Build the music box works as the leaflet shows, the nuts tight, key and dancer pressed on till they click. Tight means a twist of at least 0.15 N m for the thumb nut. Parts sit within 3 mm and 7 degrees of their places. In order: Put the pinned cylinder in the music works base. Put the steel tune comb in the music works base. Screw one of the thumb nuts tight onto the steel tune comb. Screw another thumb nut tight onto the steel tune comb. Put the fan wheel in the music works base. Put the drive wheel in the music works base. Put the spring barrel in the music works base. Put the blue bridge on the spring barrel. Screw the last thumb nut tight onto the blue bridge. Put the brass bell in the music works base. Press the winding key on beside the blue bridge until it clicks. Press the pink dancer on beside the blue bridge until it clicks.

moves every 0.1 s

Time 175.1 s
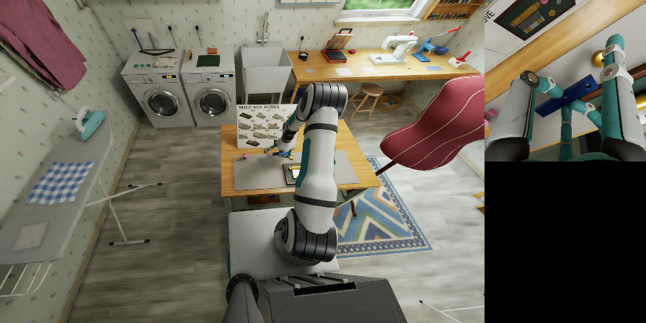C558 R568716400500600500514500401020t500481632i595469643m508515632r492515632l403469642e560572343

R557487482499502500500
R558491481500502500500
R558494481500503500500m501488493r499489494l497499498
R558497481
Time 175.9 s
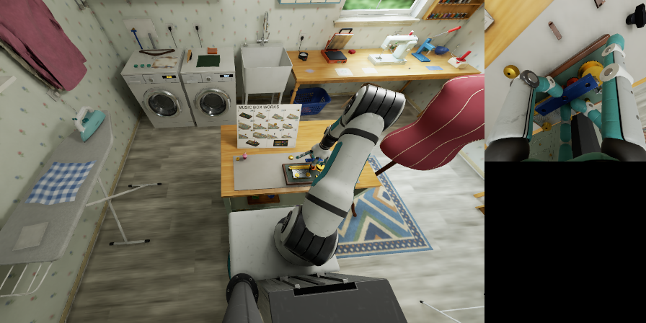C558 R615711383500600500507500400020t500480633i595469643m510514632r490514632l403469642e585569331

R531505491
R523505494
R516505497t500512491m501489494r499490495
R509505498
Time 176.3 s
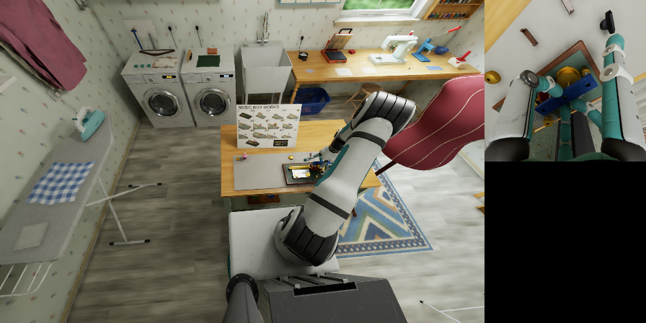C558 R625712380499600500506500400020t500480633i595469643m510514632r490514632l403469642e591571329

R505505500
R503503501
hold
hold
hold
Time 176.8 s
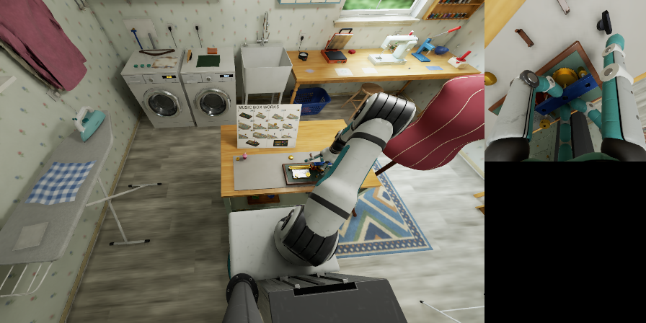C558 R627713379500600500506500400021t500480633i595469643m510514632r490514632l403469642e592572329

R501502502497501499500
R502502503495501499500
R501503503496501500500
R501504501
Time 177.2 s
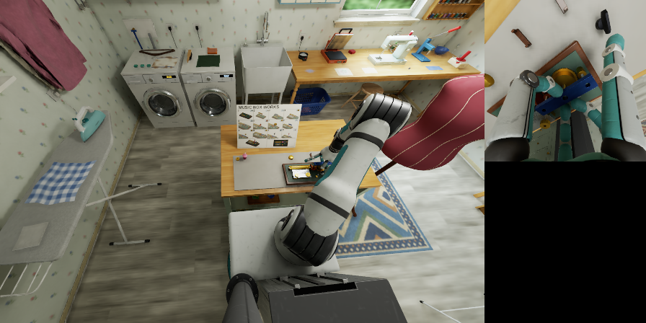C558 R627714379500600495505495400021t500480633i595469643m510514632r490514632l403469642e591574331

hold
Rt500513490m502489495r498490495
R501501502
hold
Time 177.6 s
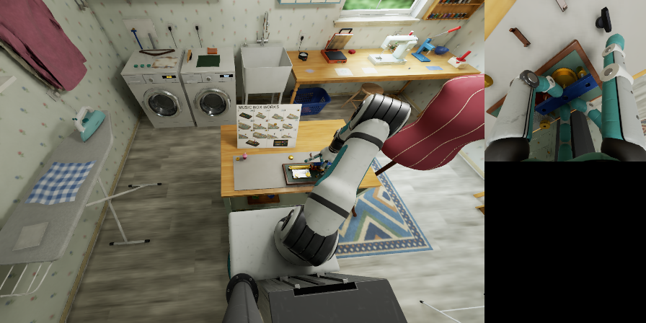C558 R627714379500600495505495400021t500480633i595469643m511514632r489514632l403469642e592574331

hold
hold
R501501502499499500500
R501501502498499500500
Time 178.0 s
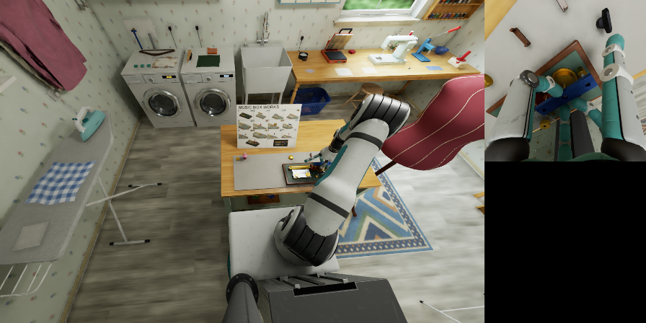C558 R627714379501600494506494400021t500480633i595469643m511514633r489514632l403469642e591574331

R501503502498500500500
R501505502
R501506502
R501506501
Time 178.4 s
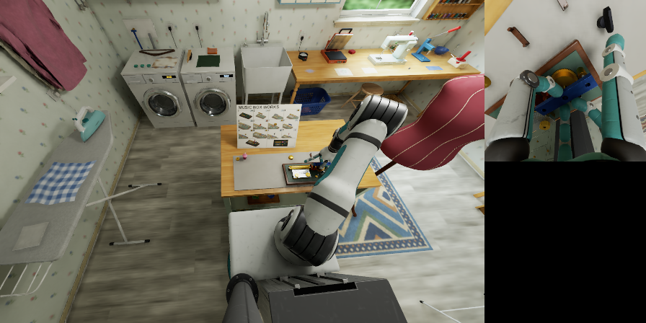C558 R627715379501600493505493400021t500480633i595469643m511514633r489514632l403469642e592575332

hold
R501503502
hold
hold
R501505502
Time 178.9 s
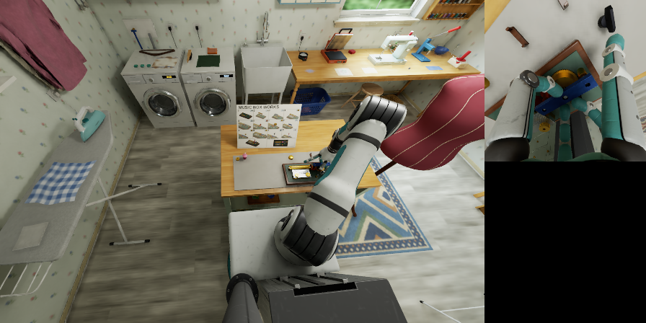C558 R627716379501600493505493400021t500480633i595469643m511514633r489514632l403469642e592576332

R501508502
R501509502
R501509502
R501507502t500514489m500489493
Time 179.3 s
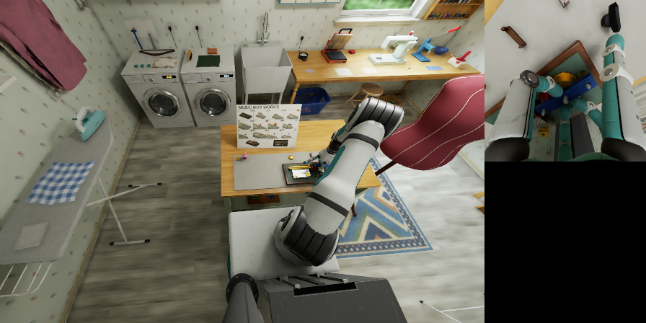C558 R627719379500600493505493400021t500480633i595469643m511514633r489514632l403469642e592578333

R501505502t500510492i504499498m500491494r501494496
R502503501t500504498i501500499m500497499r500497499l499500500
Rt500499500i501500500m500500501r499500500
Ri499500501m500501500r499501500
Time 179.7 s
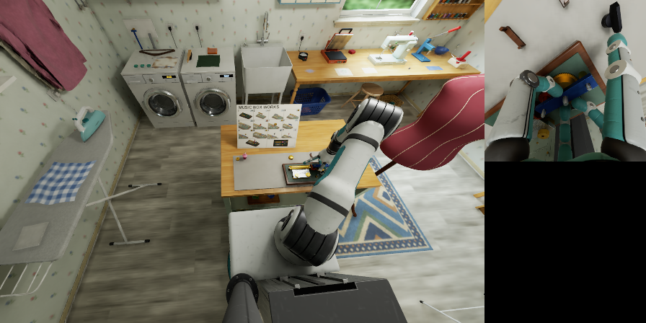C558 R627720379501600493505493400022t500480633i596469642m511514633r489515632l403469642e593579333

Rt500498500m501501500
Rm502501500r499501500l501500501
Rt500497500i502499499m503504500r498503500l498499499
R501502502t500496500m503504500r498503500
